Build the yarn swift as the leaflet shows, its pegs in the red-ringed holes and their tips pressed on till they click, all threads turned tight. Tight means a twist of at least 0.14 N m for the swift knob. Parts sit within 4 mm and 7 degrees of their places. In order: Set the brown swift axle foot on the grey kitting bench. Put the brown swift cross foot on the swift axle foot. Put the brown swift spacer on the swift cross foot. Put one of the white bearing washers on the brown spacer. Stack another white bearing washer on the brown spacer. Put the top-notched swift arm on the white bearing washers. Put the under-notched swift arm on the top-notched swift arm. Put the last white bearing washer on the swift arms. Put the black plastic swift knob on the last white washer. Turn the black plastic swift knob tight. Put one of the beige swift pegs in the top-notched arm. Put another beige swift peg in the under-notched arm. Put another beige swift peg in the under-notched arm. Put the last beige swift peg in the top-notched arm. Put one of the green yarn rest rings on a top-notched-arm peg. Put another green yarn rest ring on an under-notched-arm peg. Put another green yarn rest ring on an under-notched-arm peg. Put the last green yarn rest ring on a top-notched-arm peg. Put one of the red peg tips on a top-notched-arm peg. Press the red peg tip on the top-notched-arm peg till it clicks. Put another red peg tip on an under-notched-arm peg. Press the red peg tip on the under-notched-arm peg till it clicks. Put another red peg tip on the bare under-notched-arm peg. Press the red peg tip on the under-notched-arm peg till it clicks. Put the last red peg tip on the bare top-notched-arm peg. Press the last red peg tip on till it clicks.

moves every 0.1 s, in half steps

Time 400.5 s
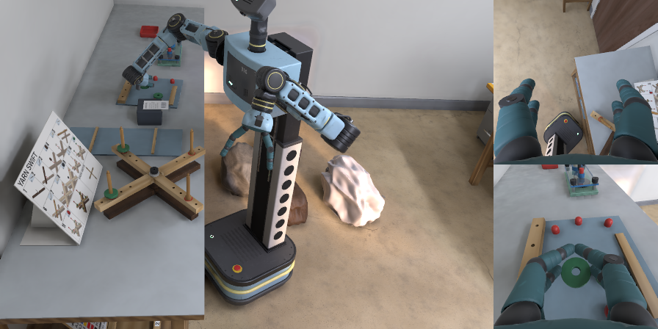C538 R391776760504556583600500495000t519492630i519505631m481530631r481470631e439697747 L516689503479588457402484514112t519566631i519434631m481434631r481566631e586688539

R488460365500458500500
R488460365500458500500
R490460364500458498500
R492460364500458498500e463500462
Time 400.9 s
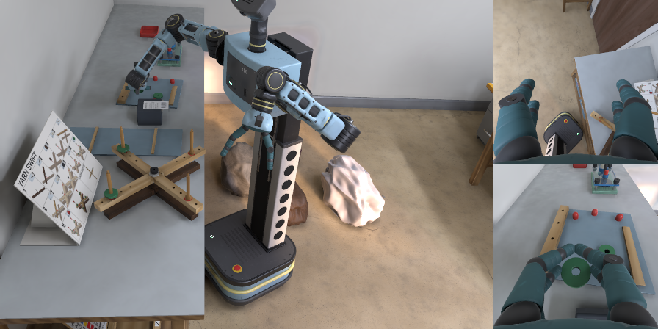C538 R388769737484556581598500520000t519492630i519505631m481530631r481470631e436697744 L516689503479588457402484514112t519566631i519434631m481434631r481566631e586688539

R492460366500458500500
R494458366500458500500
R498458367500458500500
R500458367500458500500
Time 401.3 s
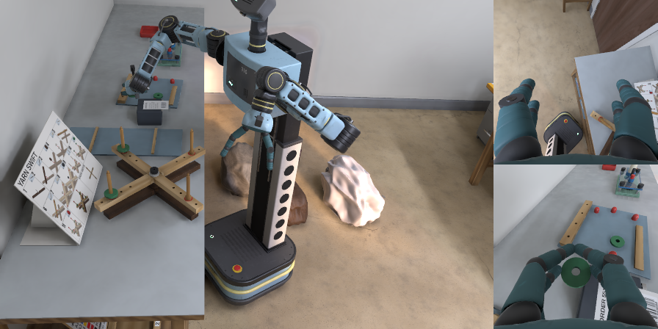C538 R387762714464556575590500543000t519492630i519505631m481530631r481470631e430697737 L516689503479588457402484514112t519566631i519434631m481434631r481566631e586688539

R502460368500458500500
R504460368500458500500
R506460367500458500500e459482427
R508458367500458500500i500497498e461470421
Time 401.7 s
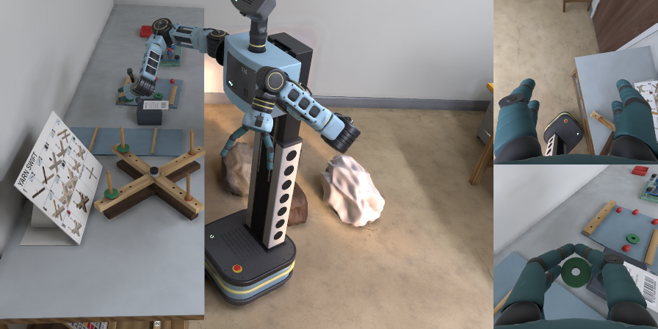C538 R386755691448556564577500563000t519492630i519505631m481530631r481470631e424697727 L516689503479588457402484514112t519566631i519434631m481434631r481566631e586688539

R510458367500458500500e462460413
R514458368500458500500e470458413
R515458371500458500500e477454412
R517458371500458500500e483456413
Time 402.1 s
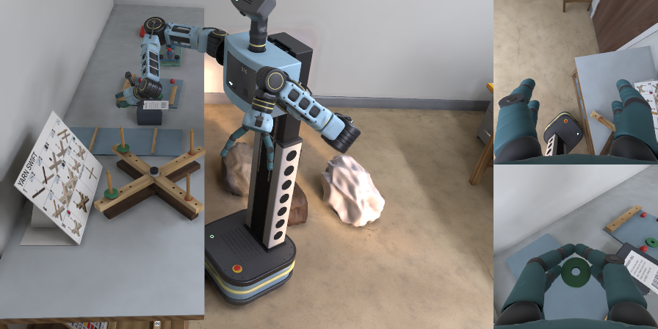C538 R388749669434556550560500580000t519492630i519506630m481530631r481470631e418690712 L516689503479588457402484514112t519566631i519434631m481434631r481566631e586688539

R517458371500458500500e488462414
R520458369498458500500e495460413
R524460370498456500500e502452417
R526460371498456500500
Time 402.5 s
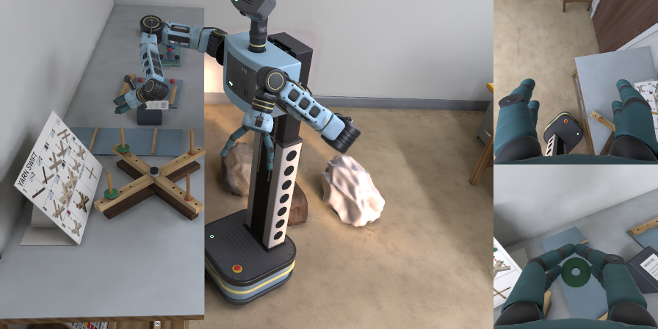C538 R390742646424556533539500592000t519492630i519506630m481530631r481470631e417683698 L516689503479588457402484514112t519566631i519434631m481434631r481566631e586688539

R525458372500456500500
R525458372498458500500
R525458372498458500500
R525460372498456500500
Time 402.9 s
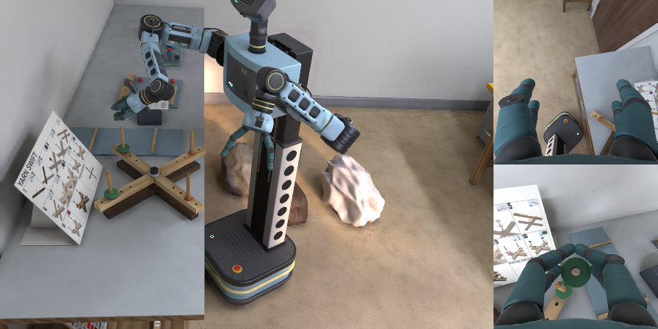C538 R394735624418556513516499599000t519492630i519506630m481530631r481470631e418678685 L516689503479588457402484514112t519566631i519434631m481434631r481566631e586688539

R525460372498456500500
R525460372498456500500
R525462374498458500500
R523470382498460500500
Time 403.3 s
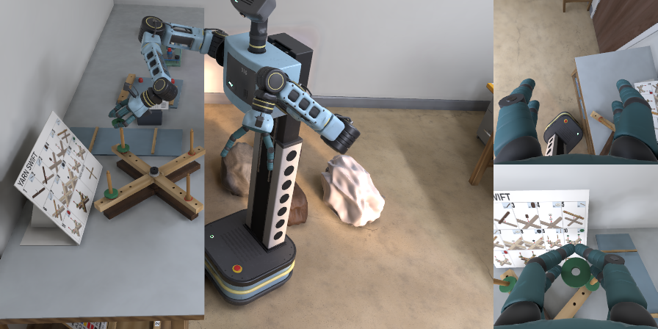C538 R398729602418556493492499600000t519492630i519506630m481530631r481470631e421675675 L516689503479588457402484514112t519566631i519434631m481434631r481566631e586688539

R518496412498468500500
R511522445498478500500
R505528474
hold
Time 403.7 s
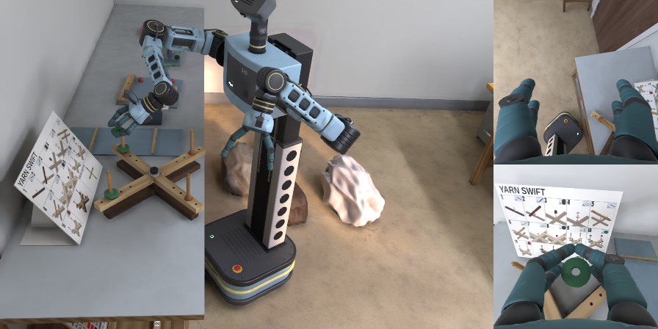C538 R401730589420556482477500597000t519492630i519506630m481530631r481470631e423677670 L516689503479588457402484514112t519566631i519434631m481434631r481566631e586688539

hold
hold
hold
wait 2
R499498504
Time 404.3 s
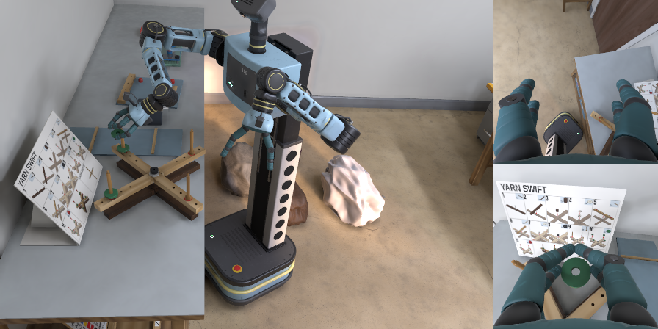C538 R401731589420556481477500597000t519492630i519506630m481530631r481470631e423677669 L516689503479588457402484514112t519566631i519434631m481434631r481566631e586688539

R499498506
R499498506
hold
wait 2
B500500501
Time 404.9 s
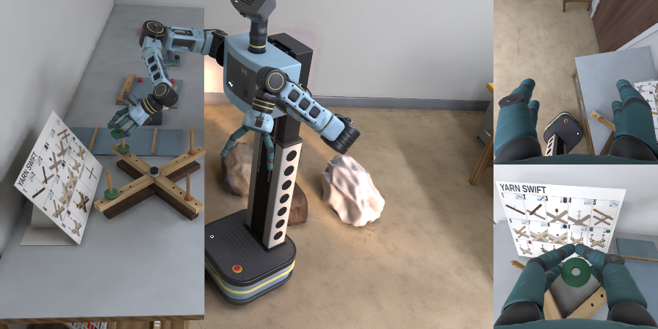C538 R401731589420556481477500597000t519492630i519506630m481530631r481470631e423677670 L516689503479588457402484514112t519566631i519434631m481434631r481566631e586688539

B497500508
B492499520
B486498535
B482497548
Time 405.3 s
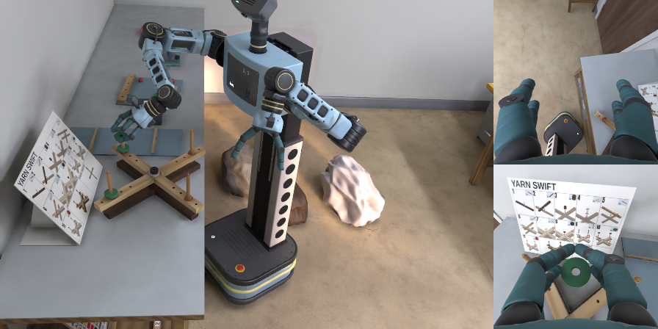C538 R406731583421557476471500596000t519492630i519506630m481530631r481470631e425677666 L526689504482588456402484508112t519566631i519434631m481434631r481566631e595688545

B478496559
B475495566
B473495571
B473495572
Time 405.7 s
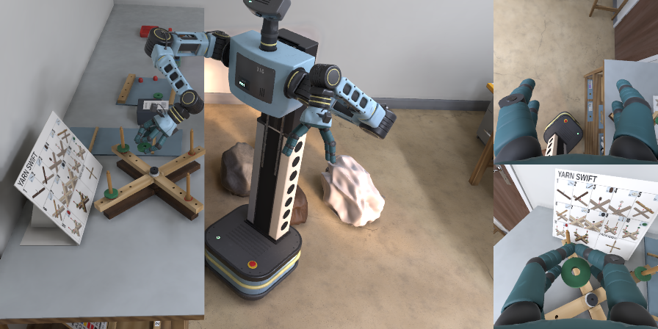C538 R431731568427556461453500588000t519492630i519506630m481530631r481470631e432677652 L565689514491588453402484489112t519566631i519434631m481434631r481566631e623688567

B473495571
B475496566
B478496558
Ri500496498 B483497546
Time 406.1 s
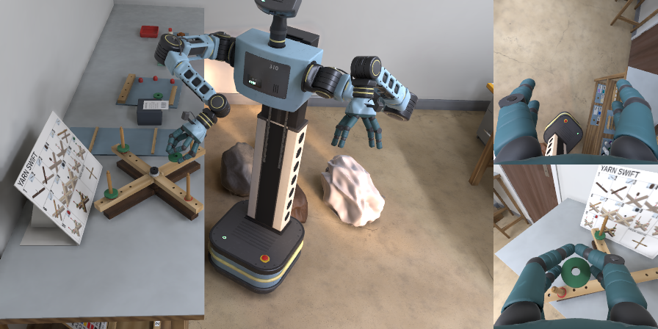C538 R459731558436556447436500577000t519492630i519506630m481530631r481470631e443677640 L600689532500588452406483470112t519566631i519434631m481434631r481566631e647688595

B487498534
R496502499500500500500 B493499520
R498500500i500496499
hold
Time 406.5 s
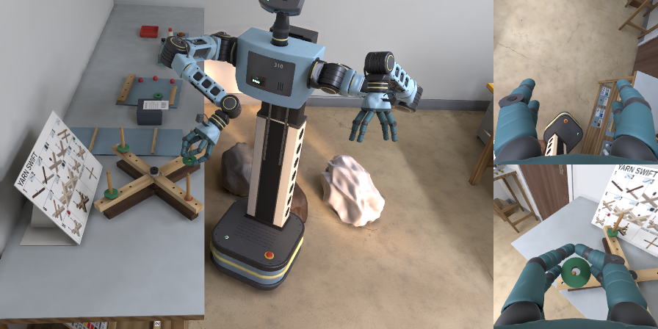C538 R468731556440556443431500573000t519492630i519505630m481530631r481470631e447677637 L611689539504588452409483463112t519566631i519434631m481434631r481566631e653688605

R498500502
hold
hold
hold
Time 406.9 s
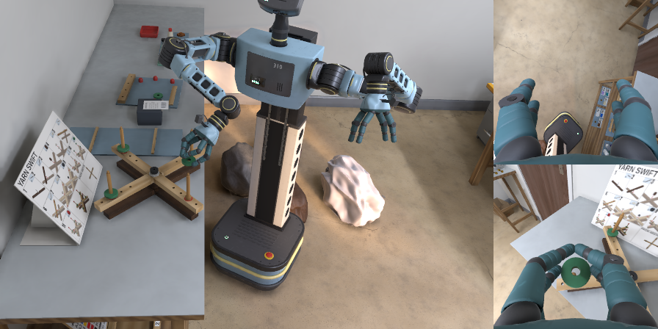C538 R468731555440556443431500573000t519492630i519505631m481530631r481470631e447677637 L611689539504588452408484463112t519566631i519434631m481434631r481566631e653688605

hold
hold
hold
hold
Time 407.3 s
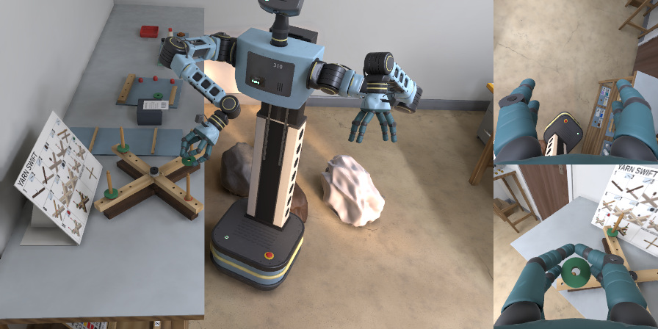C538 R468731555440556443431500573000t519492630i519505631m481530631r481470631e447677637 L611689539504588452408484463112t519566631i519434631m481434631r481566631e653688605

R500506502
R500514500
R500524498
R500530498
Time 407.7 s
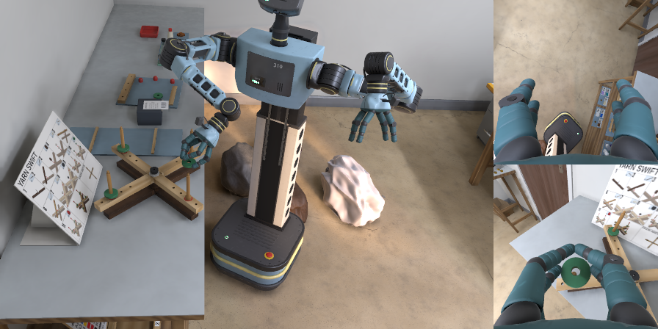C538 R468734555440556443431500573000t519492630i519505631m481530631r481470631e448678636 L611689539504588452408484463112t519566631i519434631m481434631r481566631e653688605

R502524498
R500512500
hold
hold
hold
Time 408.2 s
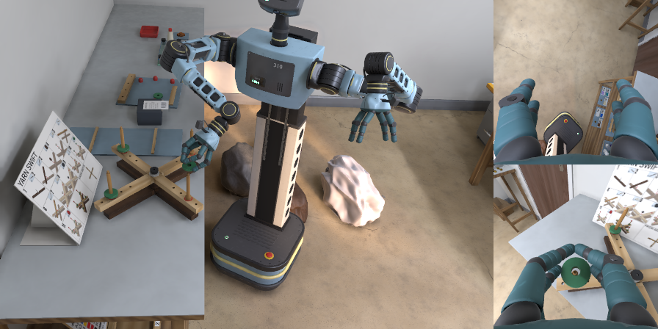C538 R468736554440556443431500573000t519492630i519505631m481530631r481470631e448680635 L611689539504588452408484463112t519566631i519434631m481434631r481566631e653688605

hold
Ri500497498
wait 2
R499500504
R496510497
R493520493
R493526493
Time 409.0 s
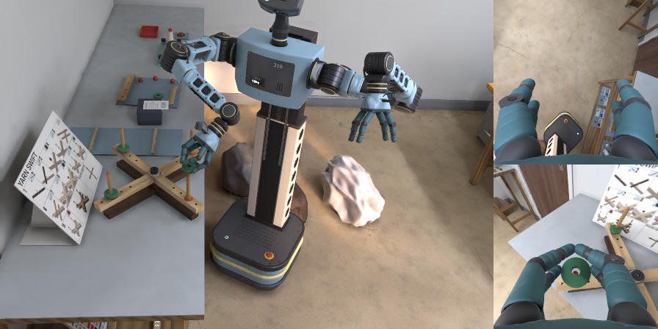C538 R468737554440556443431500573000t519492630i519506630m481530631r481470631e448681635 L611689539504588452408484463112t519566631i519434631m481434631r481566631e653688605

R496526497
R498524500
R500524502
R499522504
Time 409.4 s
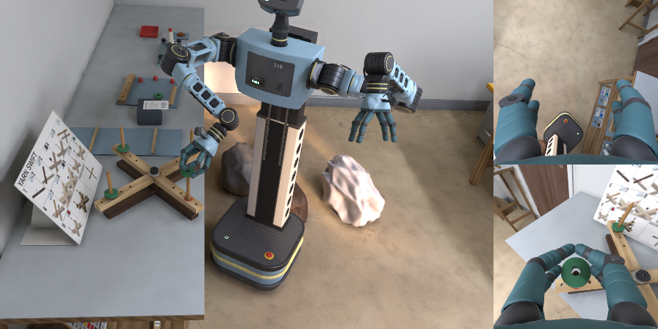C538 R467742553440556443431500573000t519492630i519506630m481530631r481470631e449683634 L611689539504588452408484463112t519566631i519434631m481434631r481566631e653688605

R499522504
R499522504
R499526504
R499532504
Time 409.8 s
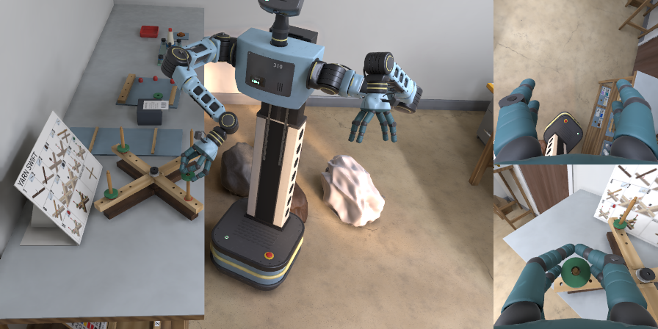C538 R468746553440556443431500573000t519492630i519506630m481530631r481470631e449685633 L611689539504588452408484463112t519566631i519434631m481434631r481566631e653688605

R499542504
R500554502i500496499
R500562502
R500566502
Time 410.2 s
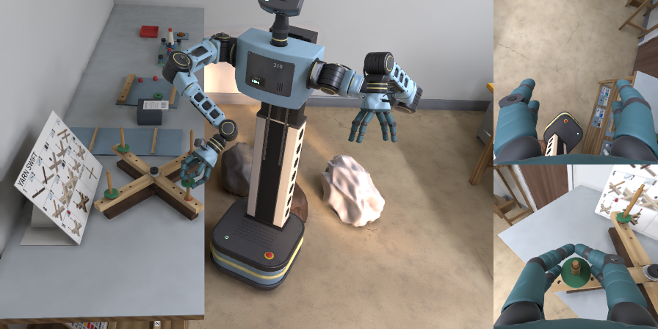C538 R468754553440556443431500573000t519492630i519505630m481530631r481470631e451690632 L611689539504588452408484463112t519566631i519434631m481434631r481566631e653688605

R499566504
R499564504
R499556504
R499538504
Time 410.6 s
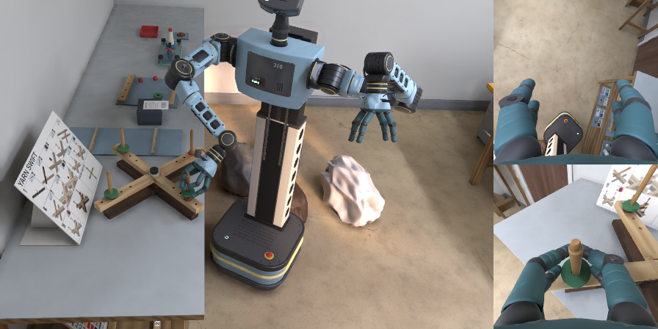C538 R468765553440556443431500573000t519492630i519505631m481530631r481470631e453696631 L611689539504588452408484463112t519566631i519434631m481434631r481566631e653688605

R499520504 L499498504
hold
hold
hold
hold
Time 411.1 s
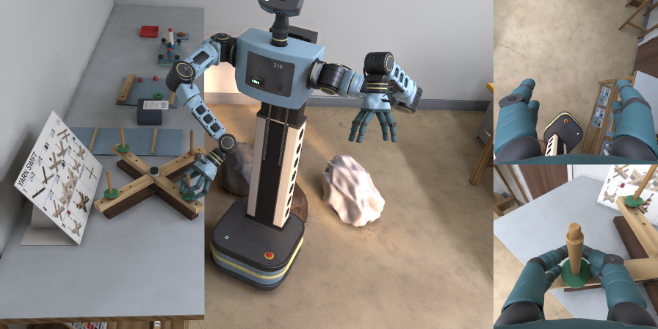C538 R468768553440556443431500573000t519492630i519505631m481530631r481470631e453698631 L611689539504588452408484463112t519566631i519434631m481434631r481566631e653688605

Rt500499500i500500499m500495499r500505499
Rt500487502i500513502m500499500r500501500
Rt500474501i500528501m500505500r500495500
Rt500472500i500531500m500506500r500494500
Rt500481499i500523499m500506500r500493500
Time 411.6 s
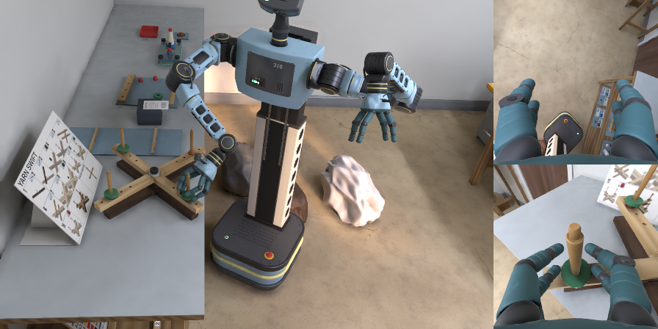C538 R468768553440556443431500573038t519471632i519526632m481533631r481467631e453698631 L611689539504588452408484463112t519566631i519434631m481434631r481566631e653688605

Rr500496500
Rt500498500m500502500
Ri500501500
hold
Rt500501500i500499500
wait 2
R500472502
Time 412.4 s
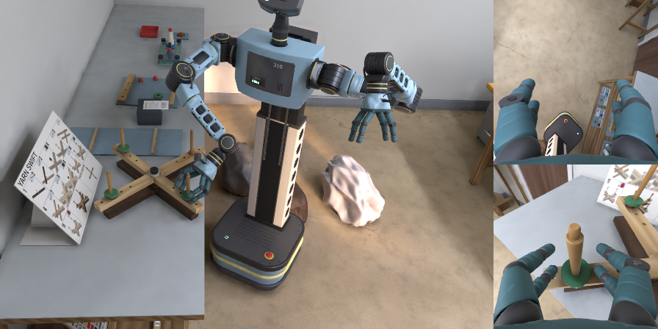C538 R468768553440556443431500573057t519463631i519537631m481537631r481463631e453698631 L611689539504588452408484463112t519566631i519434631m481434631r481566631e653688605

R500444502
R498410502
R497388504t500501500i500498500m500498500r500502500
R499376504i500499500m500499500r500501500
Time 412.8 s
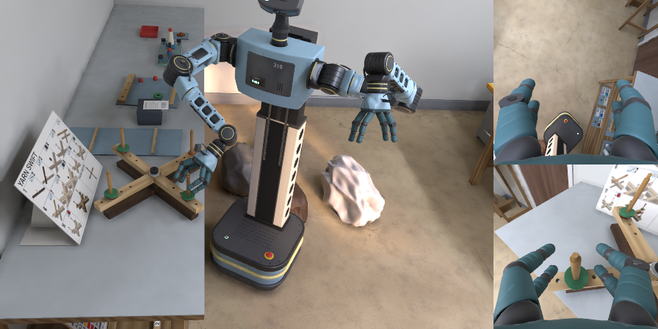C538 R468756553440556443431500572057t519463631i519537631m481537631r481464631e451691632 L611689539504588452408484463112t519566631i519434631m481434631r481566631e653688605

R499378504e487432516
R500396502
R498418502500500500500
R500450502
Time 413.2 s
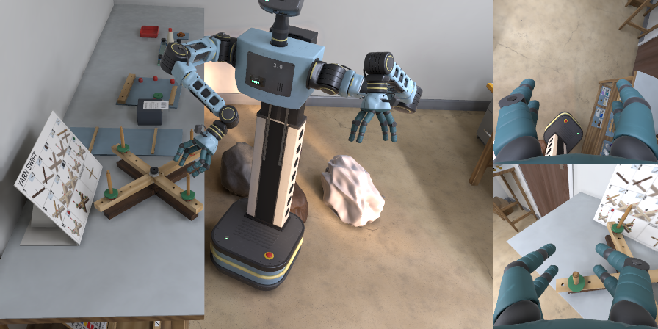C538 R468738553440556443431500572055t519464631i519536631m481536631r481464631e448681635 L611689539504588452408484463112t519566631i519434631m481434631r481566631e653688605

R498474502
hold
R497496504
R499498504
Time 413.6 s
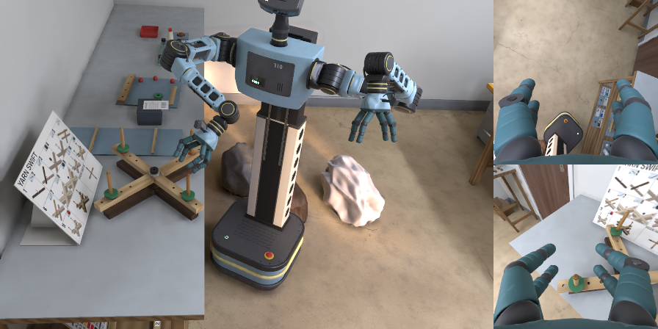C538 R467735553440556443431500572055t519464631i519536631m481536631r481464631e448680635 L611689539504588452408484463112t519566631i519434631m481434631r481566631e653688605

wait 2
B500500499
B503500492
B508501480
B514501465
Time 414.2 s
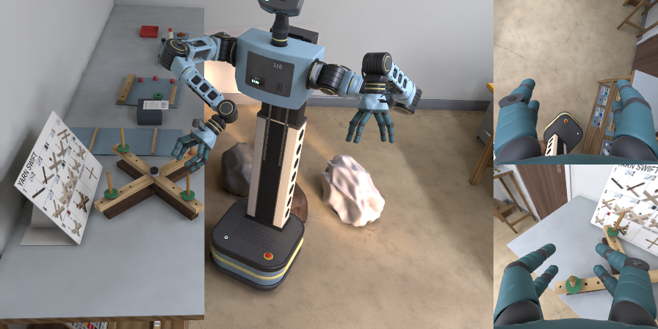C538 R464734554439556445433500574055t519464631i519536631m481536631r481464631e446680637 L607689537502588452408483466112t519566631i519434631m481434631r481566631e651688601

B519501452
B522500441
B525500434
B527501430
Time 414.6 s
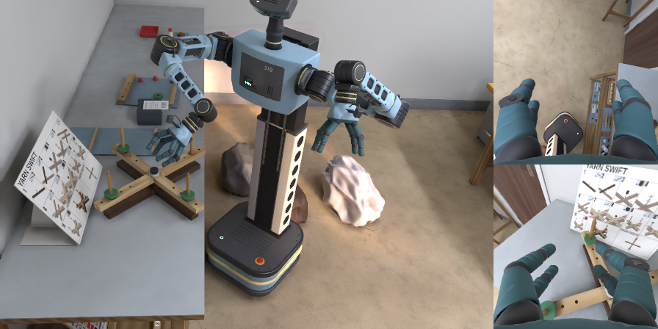C538 R439735561430557456447500585055t519464631i519536631m481536631r481464631e436680646 L577689519494588452403484482112t519566631i519434631m481434631r481566631e631688576

B528501428
B527500430
B524500436
B521501444
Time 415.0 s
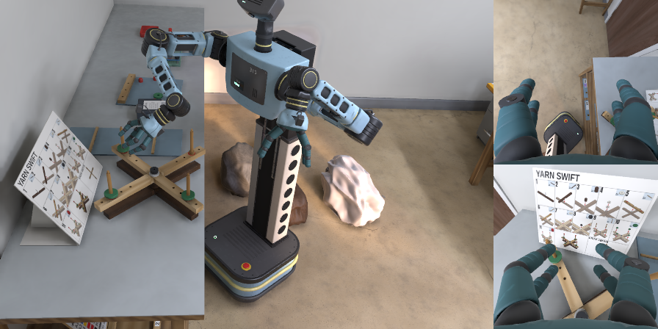C538 R411735577423557472466500594055t519464631i519536631m481536631r481464631e426680660 L537689506484588455401484503112t519566631i519434631m481434631r481566631e603688551

B517501454
B512500467
B507500482
hold
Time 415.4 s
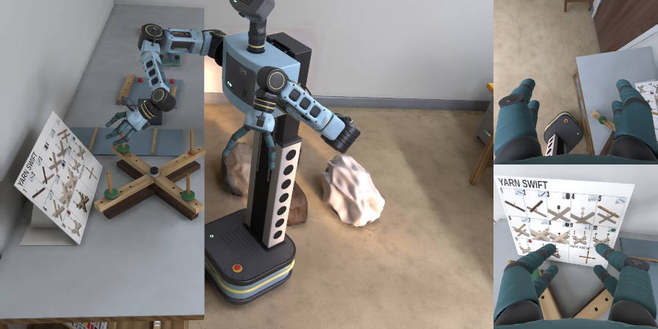C538 R399735587420557480476500597055t519464631i519536631m481536631r481464631e423679668 L516689504480588457402484513112t519566631i519434631m481434631r481566631e586688540

hold
hold
hold
hold
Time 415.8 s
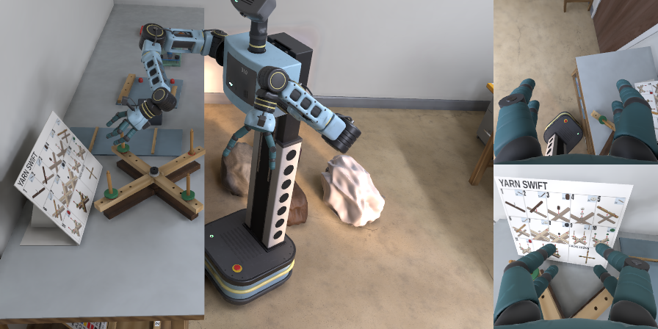C538 R399734587420556480476500597055t519464631i519536631m481536631r481464631e423680668 L517689504479588456402484513112t519566631i519434631m481434631r481566631e586688540

R495482515500504500500
R493466533500512500500
R485470564498524500500
R477490593498534500500
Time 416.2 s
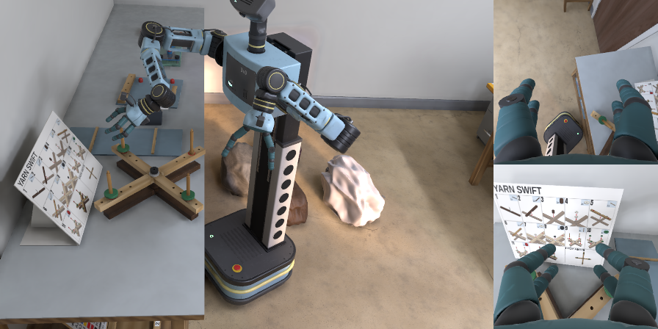C538 R398731591419556484481500598055t519464631i519536631m481536631r481464631e422678670 L517689504480588457402484513112t519566631i519434631m481434631r481566631e586688540

R469510616498542500500
R465518626500546500500
R464522629500550500500
R466522632500550500500
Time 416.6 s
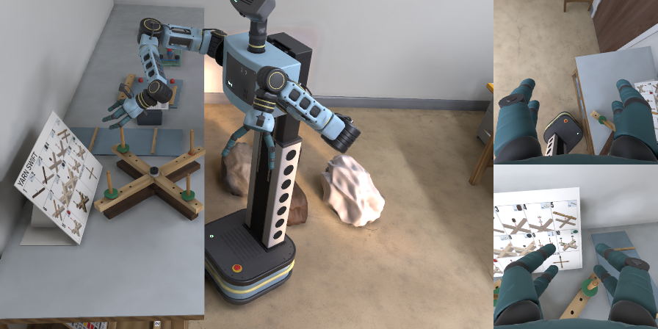C538 R392733611418557504505501600055t519464631i519536631m481536631r481464631e419679679 L516689504480588456402484513112t519566631i519434631m481434631r481566631e586688540

R466522632500550500500
R466522632500550498500
R466522632500550498500
R466524632500550498500
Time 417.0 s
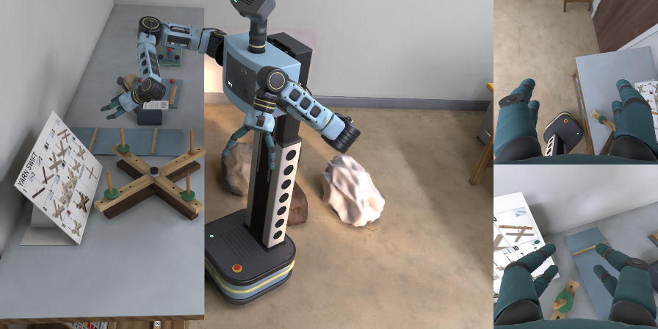C538 R387737632422557526532502595055t519464631i519536631m481536631r481464631e416681690 L517689504479588457402484513112t519566631i519434631m481434631r481566631e586688540

R468524632500550500500e495512564
R471526635500550500500e499510569
R477528636498548500500
R483530637498548500500
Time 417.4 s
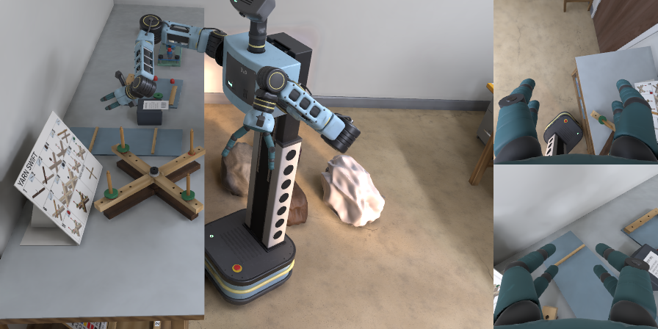C538 R382741654432558546557502582055t519464631i519536631m481536631r481464631e416683702 L517689504479588457402484513112t519566631i519434631m481434631r481566631e586688540

R489532637498546498500
R497534636498544498500
R504538635496540497500
R512540635496538497500
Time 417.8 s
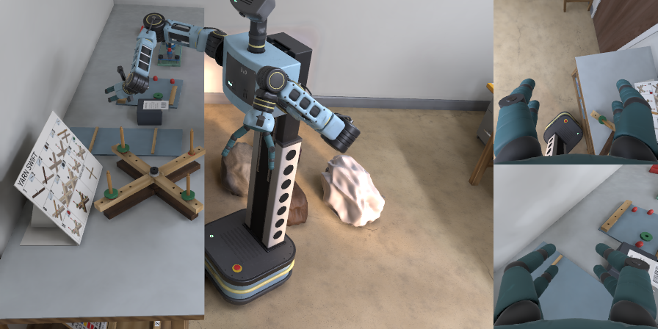C538 R381747677446559560576503565055t519464631i519536631m481536631r481464631e418687715 L516689504479588457402484513112t519566631i519434631m481434631r481566631e586688540

R516542634496538497500
R521540631496538497500
R525540629496540497500
R532540629498540498500
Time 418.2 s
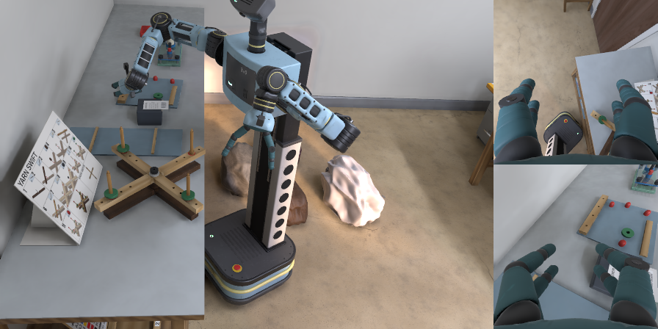C538 R384754699461562568588503547055t519464631i519536631m481536631r481464631e424691730 L516689504479588456402484513112t519566631i519434631m481434631r481566631e586688540

R536540629498540498500
R540540628498540498500
R542540627498540498500
R546538625498542498500
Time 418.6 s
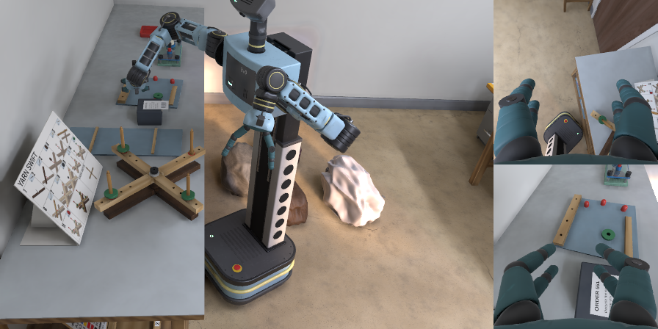C538 R391761720479563574597502526055t519464631i519536631m481536631r481464631e433694742 L516689504480588456402484513112t519566631i519434631m481434631r481566631e586688540

R549536624498542500500
R551538624498542500500
R551538624500542498500
R551538624500542498500
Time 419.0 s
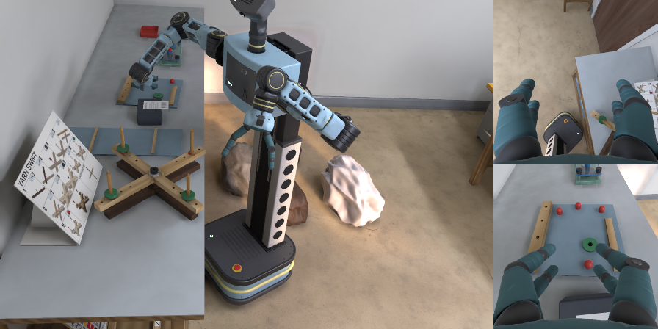C538 R399767741498564577600501502055t519464631i519536631m481536631r481464631e443696752 L516689504480588456402484513112t519566631i519434631m481434631r481566631e586688540

R547538622500542498500
R545540613498538500500e538492526
R534544586500528500500e515492509
R524546556500518500500
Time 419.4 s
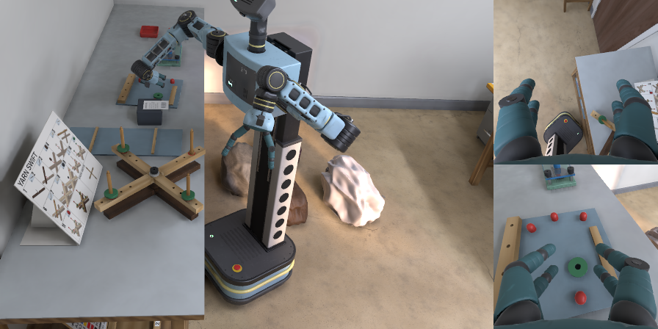C538 R407774760515564575598500480055t519464631i519536631m481536631r481464631e450696756 L516689504480588456402484513112t519566631i519434631m481434631r481566631e586688540

R511534527
hold
R504506503
hold
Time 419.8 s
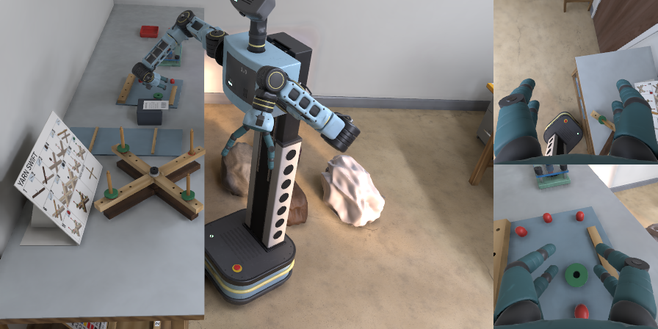C538 R408778763518564574597500476055t519464631i519536631m481536631r481464631e448696755 L516689504480588456402484513112t519566631i519434631m481434631r481566631e586688540

hold
hold
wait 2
R503500496
hold
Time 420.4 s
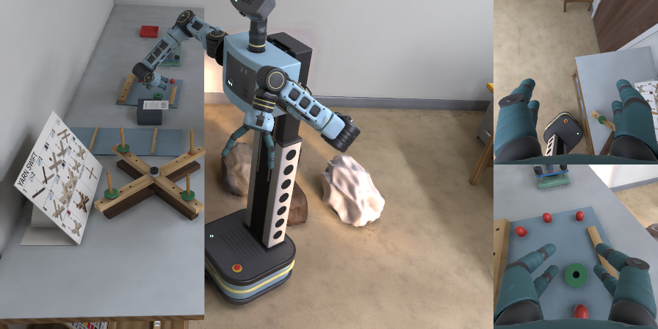C538 R408779763518564574597500476055t519464631i519536631m481536631r481464631e448696755 L516689504480588456402484513112t519566631i519434631m481434631r481566631e586688540

hold
hold
hold
R500516502
R500532502
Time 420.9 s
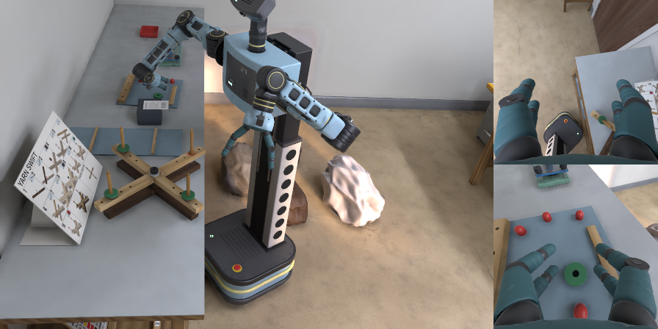C538 R408779762518564574597500476055t519464631i519536631m481536631r481464631e448696755 L516689504480588456402484513112t519566631i519434631m481434631r481566631e586688540

R502544502
R500544502
R502536502
R502526500t500505500i500495500m500495500r500505500
